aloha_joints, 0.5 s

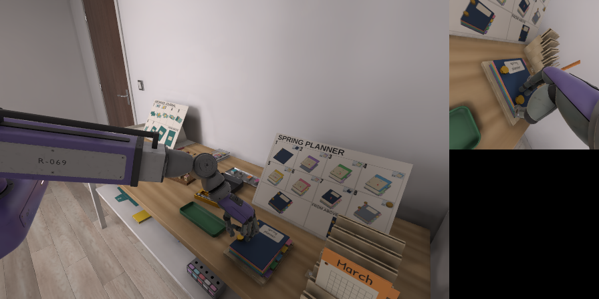R joints 12 75 35 -32 -50 46, 612 -186 62, -8 -9 -99, 72 -70 1, 31, tips 15 24 122, 23 71 123, 6 71 123, -9 31 78, -18 32 70. Torso joints 693. Base. Camera 345 -559 517, 46 80 -38, 87 -49 1
[0.204, 1.313, 0.035, -0.563, -0.868, 0.798, 0.34, 0.015, 0.024, 0.122, 0.023, 0.071, 0.123, 0.006, 0.071, 0.123, -0.009, 0.031, 0.078, -0.018, 0.032, 0.070, 0.693, 0.000, 0.000, 0.000]

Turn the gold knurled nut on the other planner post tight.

[0.420, 1.308, 0.026, 0.413, -0.738, -0.857, 0.34, 0.015, 0.024, 0.122, 0.024, 0.071, 0.123, 0.007, 0.071, 0.123, -0.009, 0.031, 0.078, -0.018, 0.032, 0.070, 0.693, 0.000, 0.000, 0.000]
